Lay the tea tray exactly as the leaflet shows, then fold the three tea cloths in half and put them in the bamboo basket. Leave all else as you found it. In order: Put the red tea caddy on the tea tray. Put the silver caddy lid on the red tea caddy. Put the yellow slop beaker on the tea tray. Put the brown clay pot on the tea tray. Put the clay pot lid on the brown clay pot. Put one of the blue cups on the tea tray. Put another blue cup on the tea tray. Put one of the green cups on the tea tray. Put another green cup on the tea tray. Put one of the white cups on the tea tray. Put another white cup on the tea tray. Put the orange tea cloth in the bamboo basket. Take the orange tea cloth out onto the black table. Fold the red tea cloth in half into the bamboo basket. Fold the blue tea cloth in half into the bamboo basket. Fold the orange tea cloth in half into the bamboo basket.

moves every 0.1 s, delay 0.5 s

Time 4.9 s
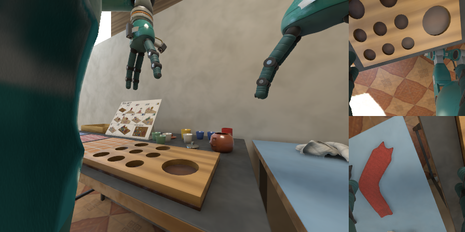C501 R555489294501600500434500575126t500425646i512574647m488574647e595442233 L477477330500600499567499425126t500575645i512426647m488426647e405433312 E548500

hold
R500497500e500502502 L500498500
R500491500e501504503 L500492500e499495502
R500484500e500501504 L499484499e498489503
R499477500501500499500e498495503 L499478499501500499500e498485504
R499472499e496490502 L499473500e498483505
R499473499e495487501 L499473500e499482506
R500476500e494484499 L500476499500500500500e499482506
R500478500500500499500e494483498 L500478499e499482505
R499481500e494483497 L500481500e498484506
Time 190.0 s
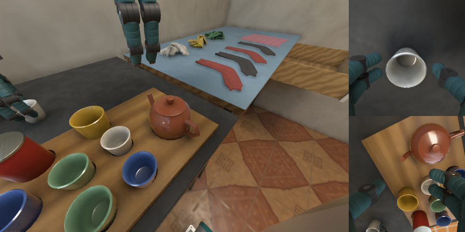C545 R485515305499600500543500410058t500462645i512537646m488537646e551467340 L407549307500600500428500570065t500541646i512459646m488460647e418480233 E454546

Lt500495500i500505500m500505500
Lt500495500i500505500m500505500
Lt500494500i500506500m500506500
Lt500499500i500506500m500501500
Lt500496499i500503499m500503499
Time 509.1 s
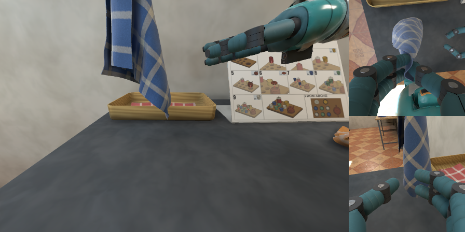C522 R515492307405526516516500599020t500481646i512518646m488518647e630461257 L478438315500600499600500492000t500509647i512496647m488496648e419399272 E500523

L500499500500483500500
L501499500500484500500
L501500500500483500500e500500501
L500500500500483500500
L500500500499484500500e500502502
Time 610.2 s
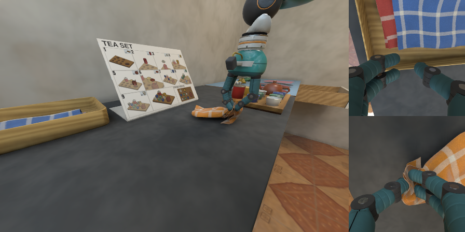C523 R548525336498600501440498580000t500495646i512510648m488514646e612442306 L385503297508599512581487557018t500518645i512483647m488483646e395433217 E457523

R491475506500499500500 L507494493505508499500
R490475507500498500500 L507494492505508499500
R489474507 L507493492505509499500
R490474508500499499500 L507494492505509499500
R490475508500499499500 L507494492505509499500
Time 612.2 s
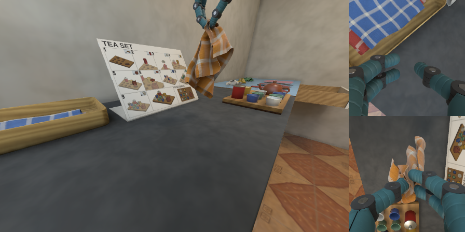C523 R525468344500600500431500572000t500495646i512510648m488514646e591437324 L403489279527587542596473494018t500518645i512483647m488483646e389431179 E457523

R476497484500497500500e479493506 L510498495510504500500
R476497483500497500500e480493505 L510499495510504500500
R477497484500497500500e480494505 L510499495509503500500
R477498484500497501500e479494504 L510498495509503500500
R477498484500497501500 L510499495510504500500
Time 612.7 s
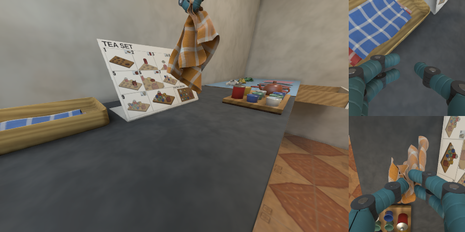C523 R512463337500600500426500568000t500495646i512510648m488513646e579435330 L408488276530578555595475483018t500518645i512483647m488483646e388434169 E457523

R477498484500497500500 L511499495510504500500
R476497484499497500500 L510499496509504499500
R476498484499497500500 L510500496509504499500
R477497485500497500500 L510499496509503500500
R477497484500497500500 L510499495509503500500
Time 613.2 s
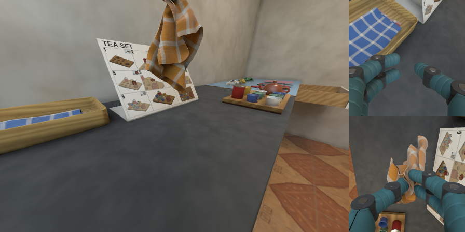C523 R497463332500600500423500563000t500495646i512510648m488513646e566433336 L412489278534566567594479472018t500518645i512483647m488483646e387440164 E457523

R477498484500497501500 L510499496509504500500
R477498484500497501500 L509500496508503500500
R478498485500497500500 L509500497508503500500
R479498485500497500500e478493496 L508500497507503500500
R480498486500497500500e479493495 L508499497507503500500
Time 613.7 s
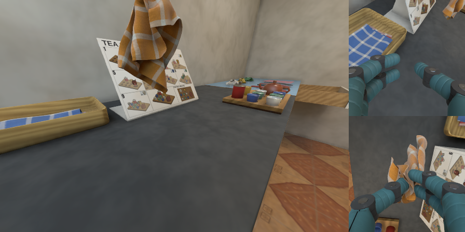C523 R484461323501600500419501559000t500495646i512510648m488513646e552430337 L418487275539554575592485463018t500518645i512483647m488483646e388443158 E457523

R481498487e479495495 L507499497507502499500
R482499488500498500500e483492493 L507500497506502499500
R483497488500498501500e486488491 L507499497505503500500
R485498489500498501500e487490492 L506500498505502500500
R486499491500498500500 L505500498505501500500
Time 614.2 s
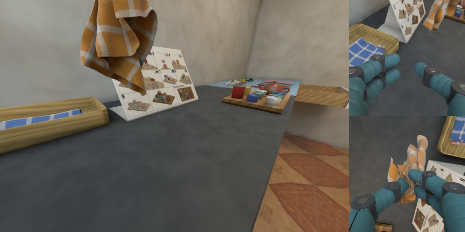C523 R472460315500600500416500554000t500495646i512510648m488513646e539427335 L423487274544542580589491456018t500518645i512483647m488483646e389446154 E457523

R486499491500498500500 L505500498504502500500
R488498492 L504500498504502500500
R490498493500499500500 L504500499504501500500
R491499494500498500500 L504499499503501500500e499509497
R492500494 L503499499503501500500
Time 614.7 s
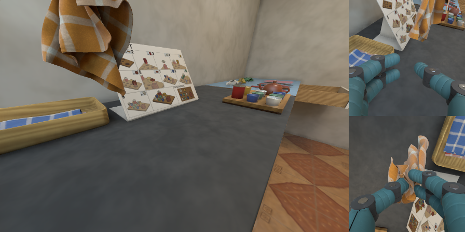C522 R462460308500600500414500551000t500495646i512510648m488513646e530423331 L426487272547533582588495452018t500518645i512483647m488483646e388449152 E457523

R493500495 L502500499503501500500
R494500496 L503500499502501500500
R496499497500499500500 L502500499501501500500
R497499498 L502500500501501500500
hold
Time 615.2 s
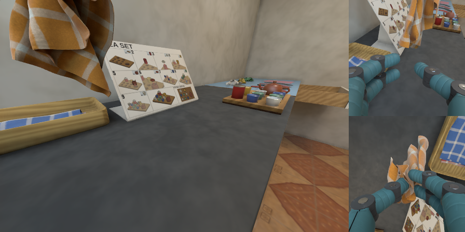C523 R459457301500600500413500548000t500495646i512510648m488513646e526420326 L430485268548528583587499450018t500518645i512483647m488483646e390451147 E457523

L500500500
hold
hold
hold
E502500
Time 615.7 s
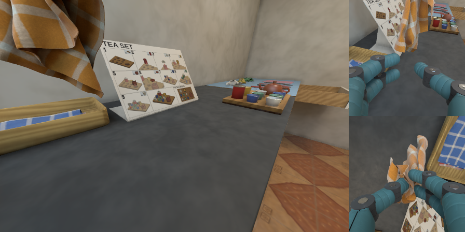C523 R456457300500600500412500548000t500495646i512510648m488513646e523420324 L431485267550526583586500448018t500518645i512483647m488483646e390453147 E457523

E518500
E547500
E581500
E608500
E620500
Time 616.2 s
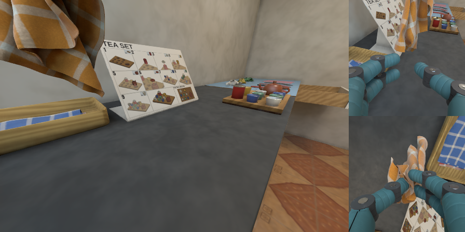C523 R457457300500600500412500548000t500495646i512510648m488513646e523420325 L431485267550526583586500448018t500518645i512483647m488483646e390453147 E457523

E614500
E591500
E556500
hold
hold
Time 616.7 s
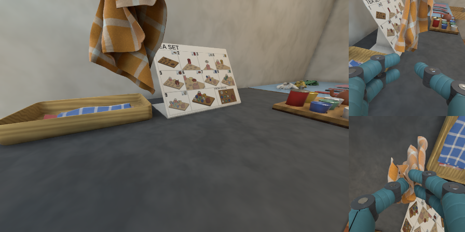C523 R478459311500600500429500571000t500495646i512510648m488513646e549423317 L445487288571526565568500426018t500518645i512483647m488483646e371455183 E481523

hold
hold
hold
hold
hold
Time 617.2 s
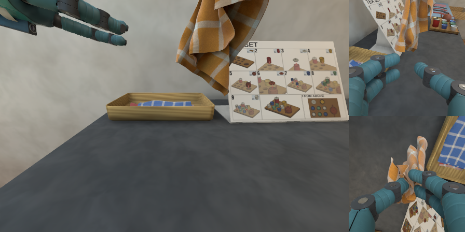C523 R516460313500600500467500595000t500495646i512510648m488513646e582423286 L476487306593526527528500404018t500518645i512483647m488483646e364456245 E500523

E500498
E500482
E500458
E500437
E500436
E500455
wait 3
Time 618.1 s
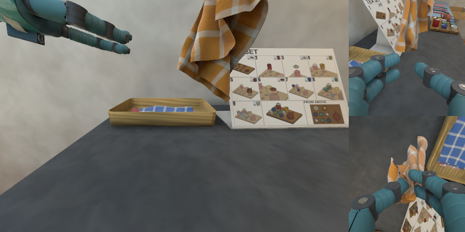C521 R517461313500600500469500595000t500495646i512510648m488513646e583424285 L477488306593526526527500404018t500518645i512483647m488483646e364457246 E500517

hold
hold
hold
L502499499500500499500t500499500i500501500
L505498498t500496499i500503499m500503499
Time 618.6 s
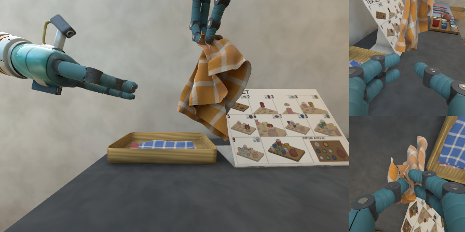C506 R521466311500600500467500595000t500495646i512510648m488513646e587429284 L481494304593526527528500404018t500518645i512483647m488483646e369462243 E500506

L508496498501500498500t500499500i500501500m500500501
L510495497501500497500m500501500e500510505
L512494496501500497500m500499500e501511507
L514493496501499497500e502509509
L517492495501500496500
L519492494501500495500
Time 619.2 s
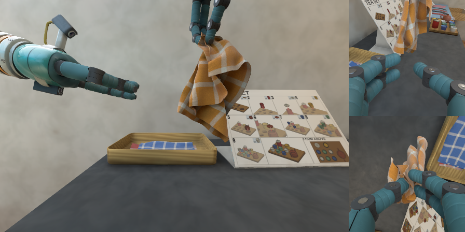C506 R521466311500600500467500595000t500495646i512510648m488513646e587429284 L483493304593524528529500404015t500516645i512484646m488485646e369463244 E500506

L519490495502500495500
L520490494502500495500
L519491494501500495500
L519492495501500495500
L519493496502499496500e510499518
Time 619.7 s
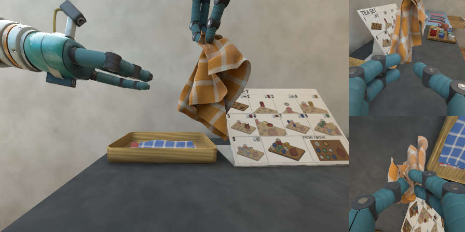C506 R521465311500600500467500595000t500495646i512510648m488513646e587429285 L491487301594517529529500404016t500517645i512484647m488484646e371467249 E500506

L518494497502500496500e511496518
L516495499e512496517
L515499502e512496517
L513498503
L511499503500499500500
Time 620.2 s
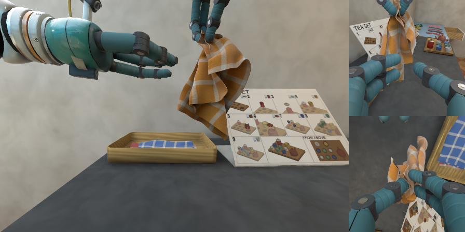C506 R521465311500600500467500595000t500495646i512510648m488513646e587428285 L502482299595507529529500404016t500517645i512484647m488484646e375469259 E500506

L509501503
L508501503
L506500502e507496507
L504500501e503496504
Le502498502
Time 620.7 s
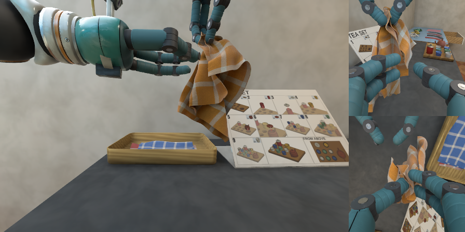C506 R521466311500600500467500595000t500495646i512510648m488513646e587429284 L510482299595505529529500404016t500517645i512484647m488484646e381467267 E500506

L501500500
hold
hold
hold
L502500500
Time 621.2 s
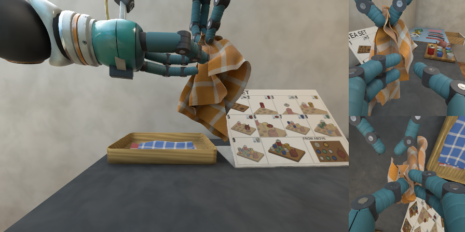C506 R521466311500600500467500595000t500495646i512510648m488513646e587429284 L513482300595505530530500404016t500517645i512484647m488484646e384466270 E500506

L504501501
L505501502
L506501502
L508501502
L509501502
L509501502
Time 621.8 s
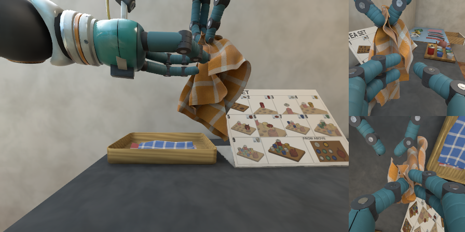C506 R521466311500600500467500595000t500495646i512510648m488513646e587429284 L514482300595505529529500404016t500517645i512484647m488484646e385466272 E500506

L508502502
L506501502
L505500501e505497504
L504500501e506495504
L504501501e505496504
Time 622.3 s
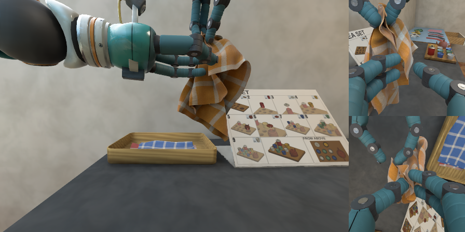C506 R521466311500600500467500595000t500495646i512510648m488513646e587429284 L518482301595505530530500404016t500517645i512484647m488484646e389466276 E500506

Le502498502
hold
hold
hold
hold
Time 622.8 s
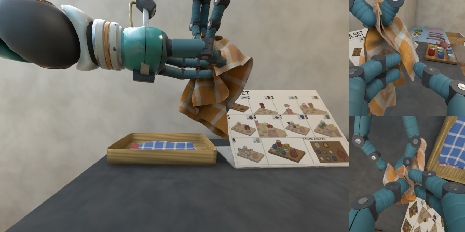C506 R521466311500600500467500595000t500495646i512510648m488513646e587430285 L521484302595505530530500404016t500517645i512484647m488484646e392465278 E500506

hold
hold
hold
hold
hold
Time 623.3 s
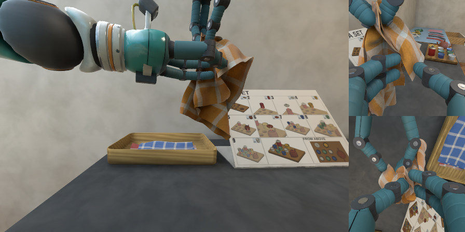C506 R521466311500600500467500595000t500495646i512510648m488513646e587429284 L521483302595505530530500404016t500517645i512484647m488484646e392464278 E500506

hold
hold
hold
L499500500499501500500
L498500500
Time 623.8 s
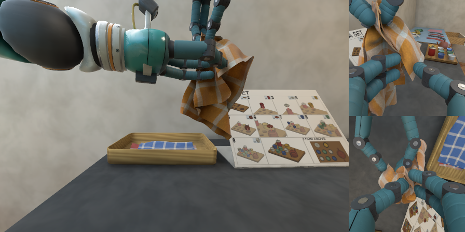C506 R521466311500600500467500595000t500495646i512510648m488513646e587429284 L521483302595505530530500404016t500517645i512484647m488484646e392464278 E500506

L495500501500501501500
L493499500500501501500
L492499500
L490500500500500501500
R500500500500501500500 L488501500
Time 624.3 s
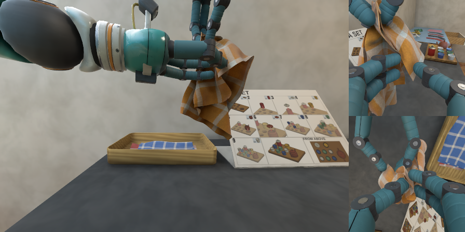C506 R521466311500600500467500595000t500495646i512510648m488513646e587429284 L521483302596505529529500404016t500517645i512484647m488484646e391465278 E500506

R500500500500502500500 L487500500499501501500
R500500500500504500500 L486500500
R500500501500507500500 L485501501
R501499501500509500500 L484501500500500501500
R501499501500510500500 L484502500500501501500
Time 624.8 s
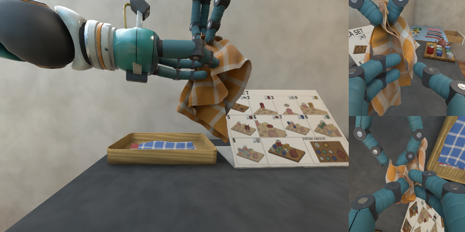C506 R521466311500600500468500595000t500495646i512510648m488513646e587429284 L516483302596507528528500404016t500517645i512484647m488484646e387464273 E500506

R501499502500511500500 L484502501500501501500
R500500502500512500500 L483502502
R500500502500513500500 L483502502500500501500
R501499501500514500500 L483503502500501501500
R501499501500515500500 L484503502500501501500
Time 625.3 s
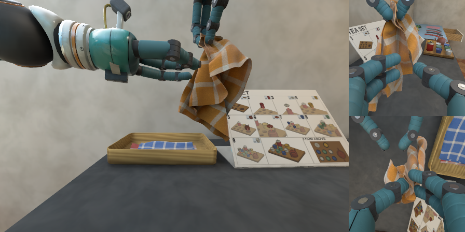C506 R521466311500600500479500598000t500495646i512510648m488513646e587429284 L508484302596509527527500404016t500517645i512484647m488484646e380468265 E500506

R501499502500515500500 L484503501
R501499502500515500500 L485503501
R501500502500515500500e500494496 L486503502499501501500
R501500502500516500500 L488503503
R501499502500516500500 L489503502
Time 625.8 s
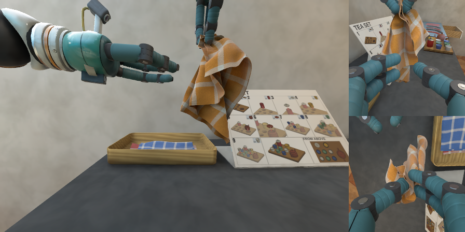C506 R522466312500600500504500600000t500495646i512510648m488513646e587428283 L499485303596510526526500403016t500517645i512484647m488484646e374474256 E500506

R501500502500516500500 L490504502500500501500
R501499502500516500500 L492504502
R501499502500516500500 L494503503500501501500e499508497
R501499502500516500500 L496503503e500509499
R501499502500516500500 L498503503
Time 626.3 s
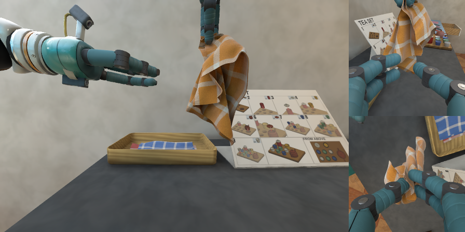C506 R522465313500600500533500594000t500495646i512510648m488513646e587426282 L491487304596512525525499403016t500517645i512484647m488484646e371479249 E500506

R501499502500516500500 L500503502500500501500
R501500502500515500500 L500503502
R501500502500514500500 L500503502500501501500
R500500502500514499500 L500503502
R500499501500514499500 L500503502
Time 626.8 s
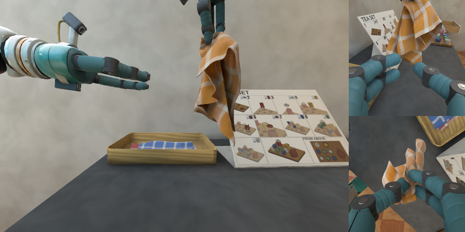C506 R523465314500600500560500580000t500496645i512510648m488513646e587424281 L487488305596513524524500403016t500517645i512484647m488484646e370482248 E500506

R501499501500513500500e499494496 L500503501499500501500
R501499501500512501500 L500502501
R501500502500511500500 L500501501500501501500
R501500502500510500500 L500501501500501501500
R500500501500509500500
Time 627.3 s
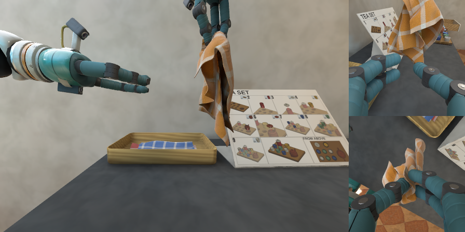C506 R523465315500600500580500559000t500496645i512510648m488513646e586423281 L487490306596515523523500403016t500517645i512484647m488484646e370482249 E500506

R500499500500508500500 L500500500500500501500
Rm500493498
R500500500
hold
hold
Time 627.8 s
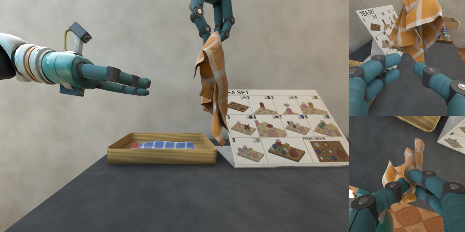C506 R523464316500600500591500541000t500496645i512510648m488513646e586421279 L487491307596517522522500403016t500517645i512484647m488484646e371482249 E500506

hold
hold
hold
hold
hold
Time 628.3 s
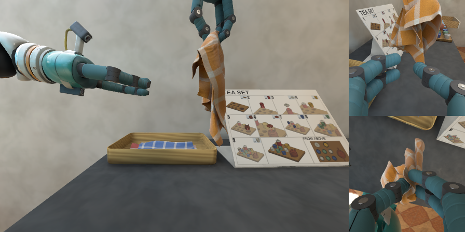C506 R524464316500600500593500536000t500496645i512510648m488513646e586421279 L487491307596517522522500403016t500517645i512484647m488484646e371481249 E500506

hold
hold
hold
hold
hold
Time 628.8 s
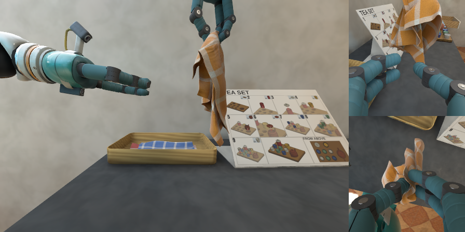C506 R524464316500600500593500536000t500496645i512510648m488513646e586421279 L487491307596517522522500403016t500517645i512484647m488484646e371481249 E500506

hold
hold
hold
L502500500500501500500
L506500499500501499500
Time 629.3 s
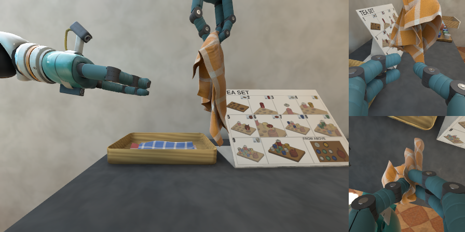C506 R524464316500600500593500536000t500496645i512510648m488513646e586421279 L487491307596517522522500403016t500517645i512484647m488484646e371481249 E500506

L509500499500501499500
L511500498500501499500
L513500498500501498500
L514500498501502498500
L516500497501502498500
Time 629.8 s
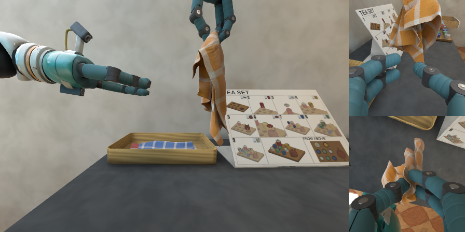C506 R524464316500600500593500536000t500496645i512510648m488513646e586421279 L488491307596517521521500402016t500517645i512484647m488484646e371482250 E500506

L517500497500502498500
L518500497500502498500
L517501499501502498500
L517501499
L518501500500501499500
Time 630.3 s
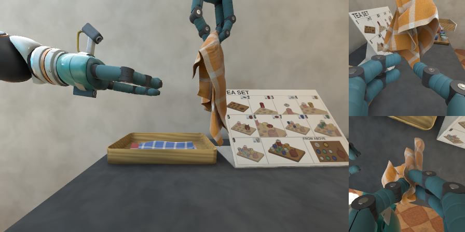C506 R524464316500600500593500536000t500496645i512510648m488513646e586421279 L495491306597514519519500402016t500517645i512484647m488484646e374485256 E500506

L517501501
L516501502
L514501502
L513502502
L511502502
